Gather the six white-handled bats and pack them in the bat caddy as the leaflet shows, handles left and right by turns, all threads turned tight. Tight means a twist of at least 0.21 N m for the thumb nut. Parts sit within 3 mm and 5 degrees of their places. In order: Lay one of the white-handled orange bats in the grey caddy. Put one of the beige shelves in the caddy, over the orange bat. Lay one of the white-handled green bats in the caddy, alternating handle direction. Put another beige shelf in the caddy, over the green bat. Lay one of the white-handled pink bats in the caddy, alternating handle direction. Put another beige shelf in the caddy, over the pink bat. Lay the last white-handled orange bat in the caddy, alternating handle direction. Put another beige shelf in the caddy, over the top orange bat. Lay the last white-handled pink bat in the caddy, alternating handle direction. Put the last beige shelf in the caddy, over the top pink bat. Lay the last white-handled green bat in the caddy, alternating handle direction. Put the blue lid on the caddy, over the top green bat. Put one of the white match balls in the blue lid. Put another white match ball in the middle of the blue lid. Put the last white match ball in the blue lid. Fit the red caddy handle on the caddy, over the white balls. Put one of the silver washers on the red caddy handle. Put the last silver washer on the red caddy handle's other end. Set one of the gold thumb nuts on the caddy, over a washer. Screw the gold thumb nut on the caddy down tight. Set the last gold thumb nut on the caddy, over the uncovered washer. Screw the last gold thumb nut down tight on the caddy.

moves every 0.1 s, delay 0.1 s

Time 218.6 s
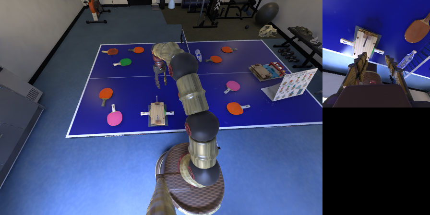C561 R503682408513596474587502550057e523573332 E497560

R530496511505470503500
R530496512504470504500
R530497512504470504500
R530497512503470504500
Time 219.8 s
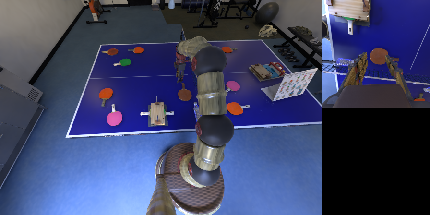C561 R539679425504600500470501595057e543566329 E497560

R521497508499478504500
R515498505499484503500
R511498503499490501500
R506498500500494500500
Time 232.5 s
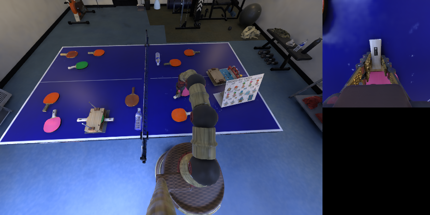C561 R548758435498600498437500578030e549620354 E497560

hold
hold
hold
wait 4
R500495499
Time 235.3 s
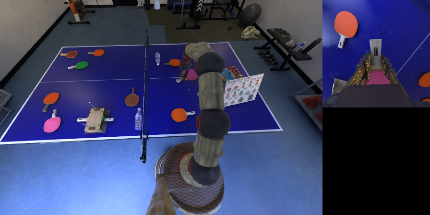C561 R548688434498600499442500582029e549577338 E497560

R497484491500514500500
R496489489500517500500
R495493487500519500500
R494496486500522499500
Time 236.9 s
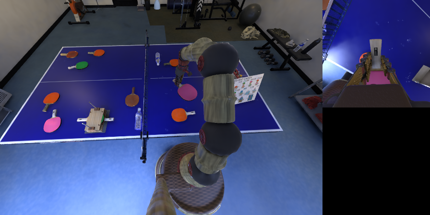C561 R537681410499600502579500561029e543558319 E497560

R494496482499530499500
R494496482499530500500
R493496483499530500500
R493497482499530500500
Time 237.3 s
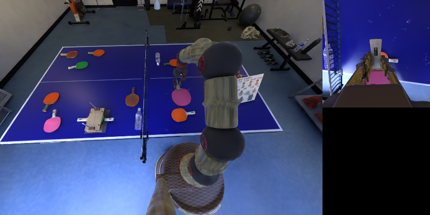C561 R534680403500600502598500520029e542554314 E497560

R494497482499530500500
R494497482499529500500
R494496482499529500500
R493496483499530500500
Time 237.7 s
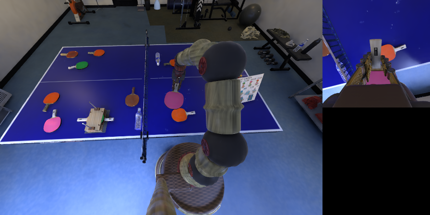C561 R531680396501600501597499476029e541551309 E497560

R493496483499530501500
R494497482499530501500
R494497482499529501500
R494496483499529500500
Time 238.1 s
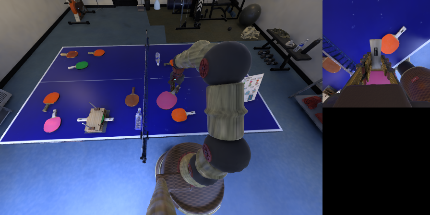C561 R527679389501600501576500435029e540549304 E497560

R494496484499528501500
R494497485500526501500
R495497485499523501500
R496496487499521501500
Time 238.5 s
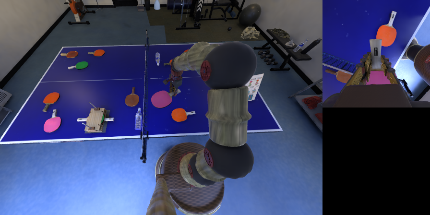C560 R524679383501600501544500410029e539546299 E497560

R497498488499519501500
R497498490500516501500
R497497492500513501500
R498497493500511501500
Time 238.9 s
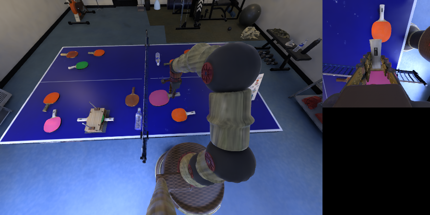C560 R522678378500600500518500402029e538545296 E497560

R499498494499509501500
R500498495500507501500
R500498497500504501500
hold
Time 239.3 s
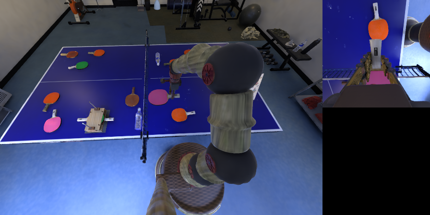C560 R522678377500600500506500400029e538544295 E497560

R501497498500501500500
hold
hold
hold
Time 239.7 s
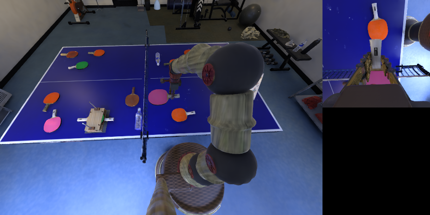C560 R521678376500600500504500400029e538544294 E497560

B494504500
B483509500
R499497496 B472515500
B463521500
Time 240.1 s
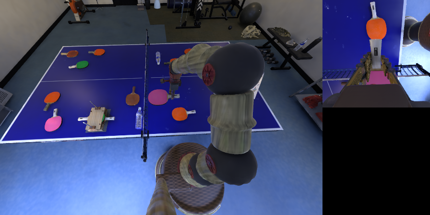C561 R521679375500600499505499400029e538544293 E497560

B456525500
B453526500
B453526500
R502500503500500501500 B457524500
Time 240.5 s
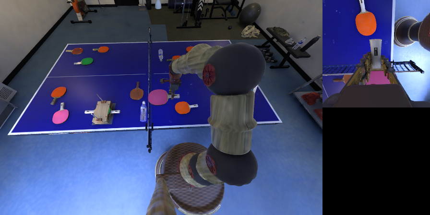C560 R521678376500600500505500400029e540544297 E497560

B465519500
B475514500
B486508500
B495505500
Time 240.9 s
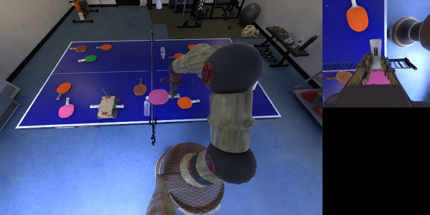C560 R522678378500600500505500400029e539544298 E497560

B499509500
B498518500
B496528500
B495536500
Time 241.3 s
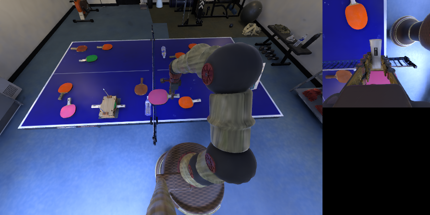C561 R520679376499600499505499400029e537545294 E497560

B494543500
B493548500
B492552499
B491554499
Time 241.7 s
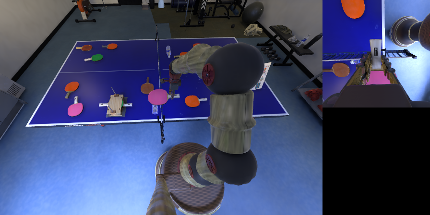C560 R521678377500600500505500400029e541544295 E497560

B491554500
B492552500
B492549500
B493544500
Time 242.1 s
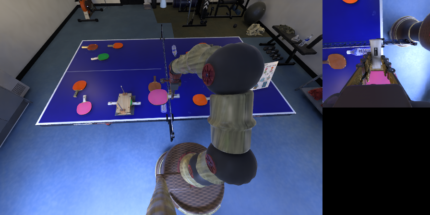C560 R522678377500600500505500400029e541544295 E497560

B494538500
B495530500
B497521500
B499511500
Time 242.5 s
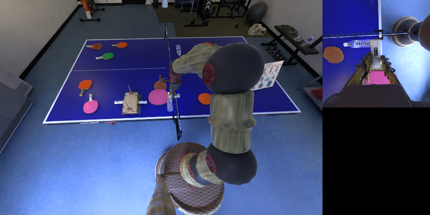C560 R523678377500600500505500400029e541544295 E497560

B500506500
B502512499
B504523499
B506536500
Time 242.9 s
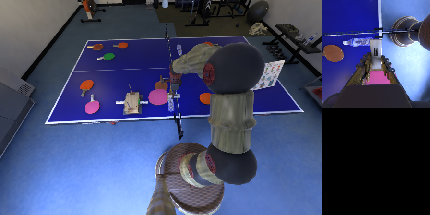C560 R521678377499600500505500400029e537544295 E497560

B508546500
B509554500
B510560500
B510563499
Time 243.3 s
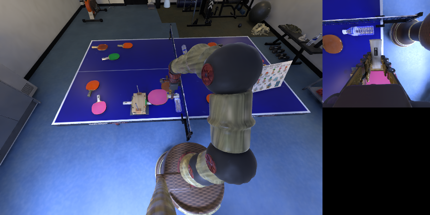C560 R521678377500600500505500400029e541544294 E497560

B510562499
B510559500
B509553500
B507544500
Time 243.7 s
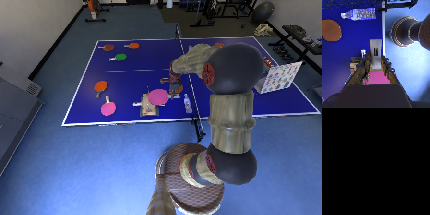C560 R522678376500600500505500400029e542544294 E497560

B505533500
B503521500
B502509500
B506503500
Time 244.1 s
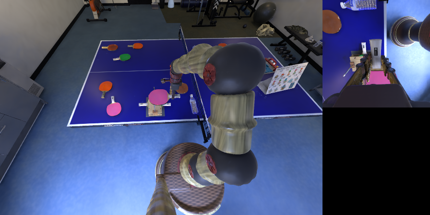C560 R523678376500600500505500400029e541544294 E497560

B513504500
B521508500
B528511500
B533512500
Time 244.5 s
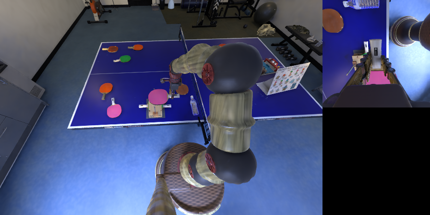C560 R521678378500600500505500400029e537545295 E497560

B534513500
B532512500
B527510500
B520508500
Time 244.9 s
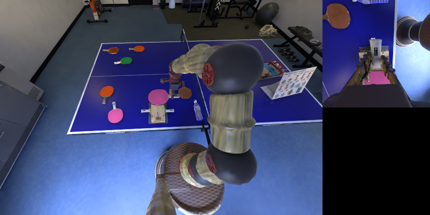C561 R522679376500600500505500400029e539544292 E497560

B512505500
hold
hold
hold
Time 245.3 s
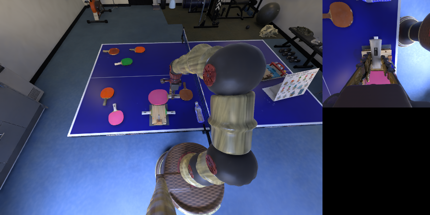C561 R522678375500600500505500400029e539544293 E497560

hold
hold
hold
hold
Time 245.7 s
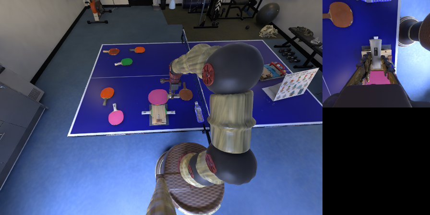C560 R521678377500600500505500400029e538544295 E497560

hold
R502501498
R501507499500500501500
R501514499500500502500
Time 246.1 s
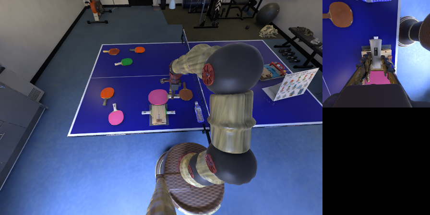C560 R521679376500600500505500400029e538544295 E497560

R501519500500499503500
R502525499500499504500
R502531499501499504500
R502537498501499503500
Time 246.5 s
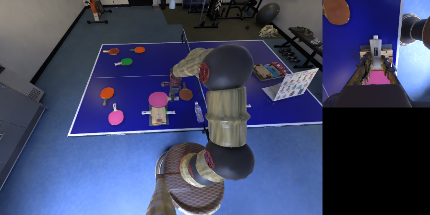C560 R522690377496600499506499400029e538548300 E497560

R502541498501500503500
R501543499
R501544499
R501544498
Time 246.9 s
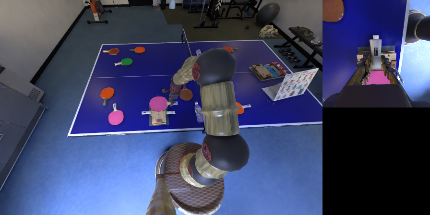C560 R522708376494600499506500400029e537556309 E497560

R501542498
R501537499
R501532499
R501526499
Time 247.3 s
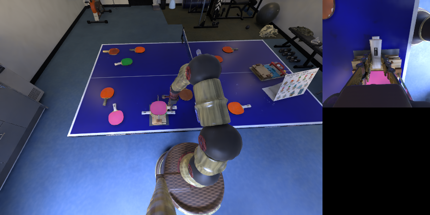C561 R522727376494600499506500400029e536567320 E497560

R501520499
R501513498
R501508499
R501502500
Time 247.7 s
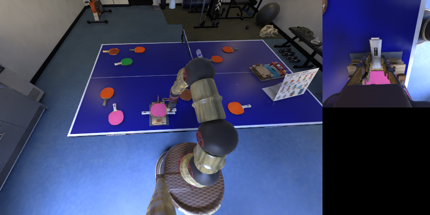C561 R522736376494600500506500400029e535574325 E497560

hold
hold
hold
R500501499499499501500
R499504499
